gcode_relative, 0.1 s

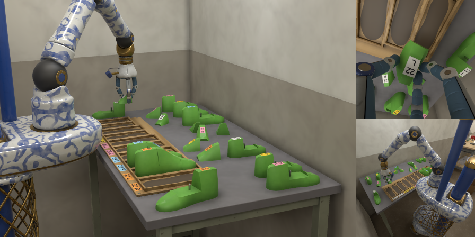R 449 299 966, 1 3 -100, 26 96 4, 28, tips 0 -38 147, 10 10 147, -9 10 147. Base. Camera -328 -1631 1456, 45 85 -27, 88 -47 -2

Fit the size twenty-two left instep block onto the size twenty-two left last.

G91 G1 X-1.7 Y26.3 Z-0.4 A0.0 B0.0 C-0.7 S13.4
